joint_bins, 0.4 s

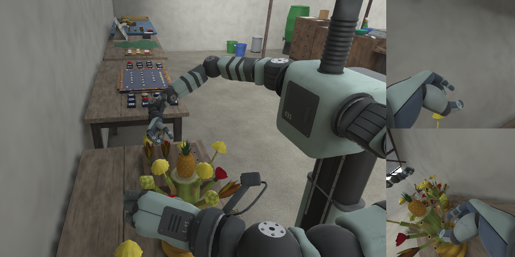R joints 82 62 70 80 4 -59 -28, 487 -206 1017, -49 84 -22, 87 47 -16, 16, tips 13 19 104, 13 59 105, 6 36 62, -9 34 55. L joints 125 67 42 85 -15 -28 -32, 610 293 1213, 27 -82 -50, -87 2 -50, 16, tips 13 -19 104, 13 -59 105, 6 -36 62, -9 -33 55. Torso joints 798. Base. Camera 626 617 1513, -25 -85 -47, -96 26 3

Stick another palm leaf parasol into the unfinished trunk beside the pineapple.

95 173 131 124 94 96 124 54 128 128 128 128 128 128 128 128 128 128 128 128 127 128 128 127 128 128 128 51 128 128 128 128 128 128 128 128 128 128 128 128 128 128 128 128
